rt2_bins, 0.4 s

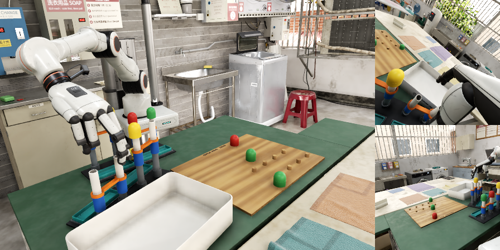R 747 -335 1024, 7 7 -100, 90 43 9, 131, tips 22 -8 177, 33 142 179, 9 146 178, -14 58 93, -30 56 84. Base. Camera 1417 -451 1317, -82 46 -34, 50 86 -6

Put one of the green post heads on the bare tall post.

0 125 182 175 128 130 111 79 128 140 128 128 117 128 128 115 128 128 128 128 128 128 128 128 128 128
